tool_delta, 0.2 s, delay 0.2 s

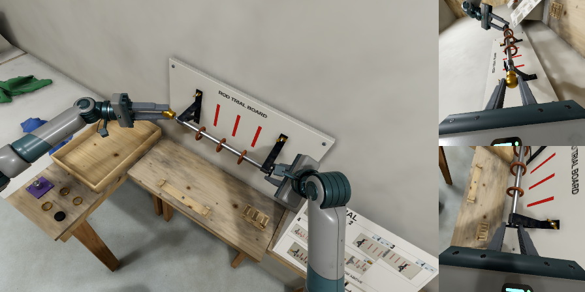R 254 632 397, -12 78 61, 45 -50 74, 33. L -101 631 613, 100 -5 6, 5 100 8, 34. Base. Camera 951, 11 79 60, 99 -14 0

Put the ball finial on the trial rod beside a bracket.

R500500501500500500490 L506501509507500509491 B500500500
